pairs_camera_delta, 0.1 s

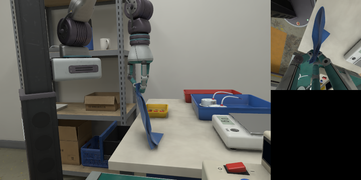R 18 -6 545, 4 99 14, 97 0 -25, 0, tips 0 -9 125, 3 2 127, -4 2 125. Camera 987, -3 -99 -14

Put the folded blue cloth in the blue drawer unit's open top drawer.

position x=+18 y=-42 z=+8 rotation rx=+0.6 ry=+3.4 rz=+1.0 grip=+58 thumb thumb_x=+0 thumb_y=+36 thumb_z=-28 index index_x=-41 index_y=-24 index_z=-49 middle middle_x=+34 middle_y=-20 middle_z=-43
